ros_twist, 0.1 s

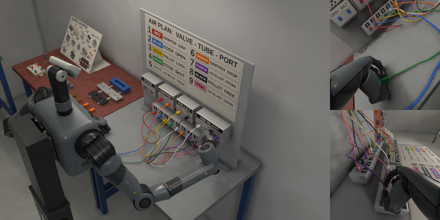R 663 -270 215, 85 6 -52, 5 98 19, 0, tips 19 35 105, 25 58 108, 6 44 69, -13 41 61. L 339 319 -1, 1 -2 -100, -98 18 -1, 6, tips 18 -30 107, 25 -62 109, 6 -44 75, -13 -40 66. Base. Camera -335 -1164 1485, 47 61 -63, 79 -61 0

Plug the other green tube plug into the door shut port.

right_twist: {linear: {x: -0.045, y: 0.000, z: 0.039}, angular: {x: 0.04, y: 0.20, z: 0.00}}
right_gripper: {position: 0.010}
right_thumb: {thumb_x: 0.001, thumb_y: -0.018, thumb_z: 0.011}
right_index: {index_x: 0.004, index_y: 0.018, index_z: 0.005}
right_middle: {middle_x: 0.000, middle_y: 0.007, middle_z: 0.011}
right_ring: {ring_x: 0.000, ring_y: 0.000, ring_z: 0.000}
left_twist: {linear: {x: 0.000, y: 0.000, z: 0.000}, angular: {x: 0.00, y: 0.00, z: 0.00}}
left_gripper: {position: 0.003}
left_thumb: {thumb_x: 0.000, thumb_y: 0.000, thumb_z: 0.000}
left_index: {index_x: -0.001, index_y: 0.012, index_z: -0.001}
left_middle: {middle_x: 0.000, middle_y: 0.000, middle_z: 0.000}
left_ring: {ring_x: 0.000, ring_y: 0.000, ring_z: 0.000}
cmd_vel: {linear: {x: 0.000, y: 0.000}, angular: {z: 0.00}}
